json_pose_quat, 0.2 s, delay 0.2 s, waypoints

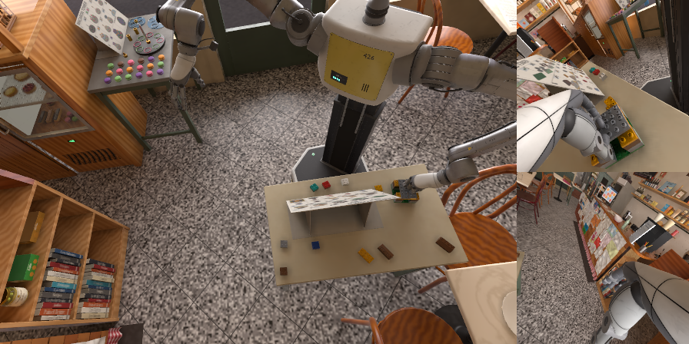R 502 -438 555, 0 0 -100, 100 0 0, 104, tips 9 -10 133, 25 112 135, 6 113 135, -11 113 131. L 144 408 68, -1 0 -100, -55 84 0, 5, tips 17 -36 123, 18 -66 124, 7 -49 68, -11 -47 60. Base. Camera 886 225 1268, -32 -34 -88, -58 81 -11
{"right": {"position": [0.502, -0.438, 0.555], "rotation": [0.000, -0.706, -0.708, -0.001], "gripper": 0.104, "thumb": [0.009, -0.010, 0.133], "index": [0.025, 0.112, 0.135], "middle": [0.006, 0.113, 0.135], "ring": [-0.011, 0.113, 0.131]}, "left": {"position": [0.144, 0.408, 0.068], "rotation": [0.003, 0.285, -0.959, 0.000], "gripper": 0.005, "thumb": [0.017, -0.036, 0.123], "index": [0.018, -0.066, 0.124], "middle": [0.007, -0.049, 0.068], "ring": [-0.011, -0.047, 0.060]}, "base": [0.000, 0.000, 0.000]}

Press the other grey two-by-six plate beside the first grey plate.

{"right": {"rotation": [0.000, -0.707, -0.707, 0.001], "middle": [0.007, 0.113, 0.135]}, "left": {"position": [0.145, 0.407, 0.065], "gripper": 0.000, "thumb": [0.017, -0.042, 0.121], "index": [0.020, -0.059, 0.121], "ring": [-0.011, -0.046, 0.061]}, "base": [-0.001, 0.000, 0.000]}
